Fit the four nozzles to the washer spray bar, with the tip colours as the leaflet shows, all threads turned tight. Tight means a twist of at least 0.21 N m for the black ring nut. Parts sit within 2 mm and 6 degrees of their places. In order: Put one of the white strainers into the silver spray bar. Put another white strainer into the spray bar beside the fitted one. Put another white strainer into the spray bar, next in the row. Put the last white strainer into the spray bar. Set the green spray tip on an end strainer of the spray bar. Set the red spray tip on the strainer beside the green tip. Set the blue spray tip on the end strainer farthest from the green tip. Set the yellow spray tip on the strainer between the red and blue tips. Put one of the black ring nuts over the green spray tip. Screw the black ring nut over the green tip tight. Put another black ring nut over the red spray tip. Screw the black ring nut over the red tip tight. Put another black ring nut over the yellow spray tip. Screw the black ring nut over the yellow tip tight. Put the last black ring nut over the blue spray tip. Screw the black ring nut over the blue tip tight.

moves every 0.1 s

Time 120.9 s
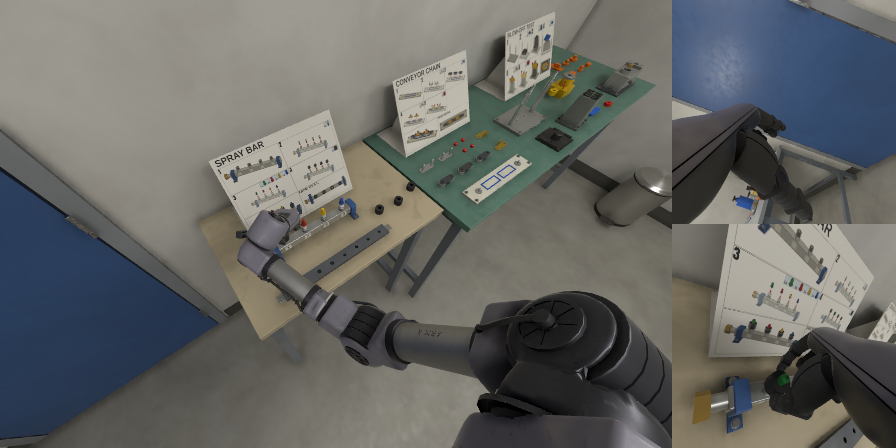C556 R459678357501600499506501600018t514524625i522569626m505545562r488543556l472540551e518643277 L375681206434573481566545439096t515512623i526395624m505394625r484394622l460398603e474648135 E447556

R499500501500445501500t501499500m500499505r500498504l500499504
R498499501500446501500t501500500m500499506r500499505l501497505
R498499501500446501500m500500506r500499505l501498506
R498500501499446501500m500500506r500499505l500499505
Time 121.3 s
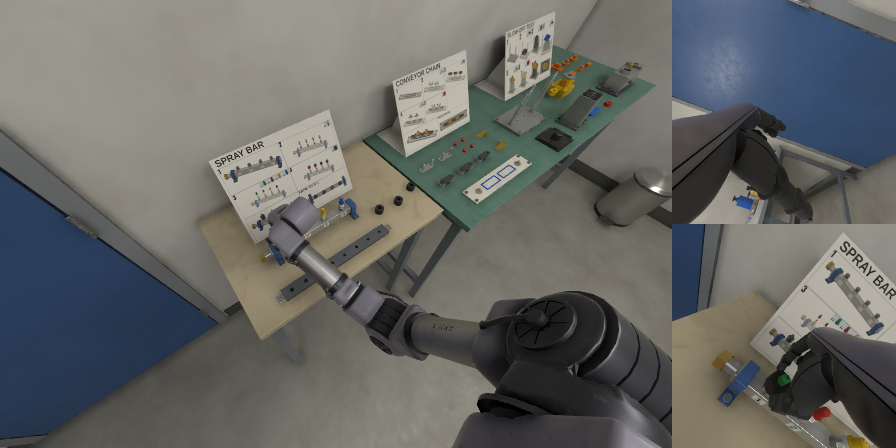C556 R459678357501600500433500574019t515523625i523570626m505544567r488542560l473538555e531646284 L375681206434573482566545439096t515512623i526395624m505394625r484394622l460398603e474648135 E447556

R498500501499445501500m500500505r500499505
R498499500499446501500m500499504r500499504l500500502
R499499500499446500500l500500501
R499499500498446500500
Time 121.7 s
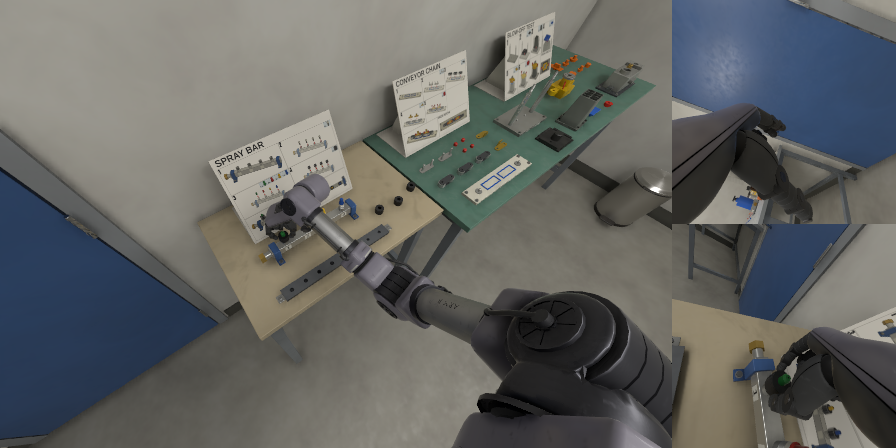C556 R458678357501600502400501493019t515523625i523570626m505543574r489540565l473538559e533639300 L375681206434572482566545439096t515512623i526395624m505394625r484394622l460398603e474648135 E447556

R498499500498447500500
R498499500498448500500
R499498499498455500500
R499498498498465500500
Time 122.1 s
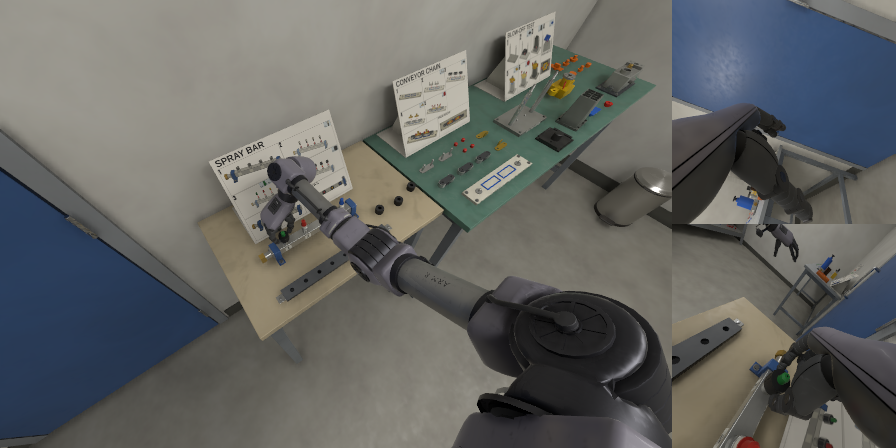C556 R458678358500600501426501433019t515523625i523570626m505543574r489540566l473538559e518622312 L375681206434572481566545439096t515512623i526395624m505394625r484394622l460398603e474648135 E447556

R500499497499478500500
R500498498500490500500
R501500499500498499500
hold
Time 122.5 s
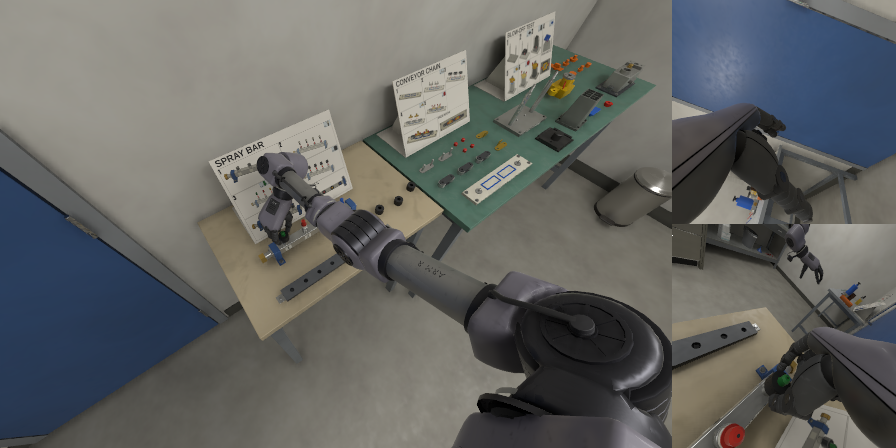C556 R458678357500600500446500416019t515523625i523570626m505543574r489540566l473538559e511613315 L375681206434572481566545439096t515512623i526395624m505394625r484394622l460398603e474648135 E447556

hold
R500500500500505500500t500502500i500499500
R500500500500511500500t500505500i499496500
R501501500500519500500t501508498i500493498
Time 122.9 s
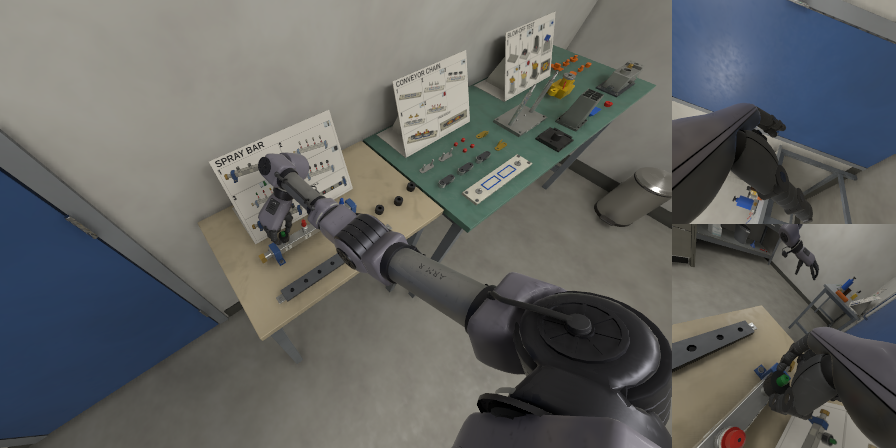C556 R457684356500600500440501420017t514524625i522569626m505543574r489540566l473538559e513622313 L374687206434572482566545439096t515512623i526395624m505394625r484394622l460398603e472654135 E447556

R500500501500526500500t502517495i499485495m500500497r500500497l500500498
R501501501500537500500t503518495i499485495
R501500500500547501500t503515496i499487496m500500497r500500497l500500497
R501500500500552501500t504520494i499482494m500500497r500500497
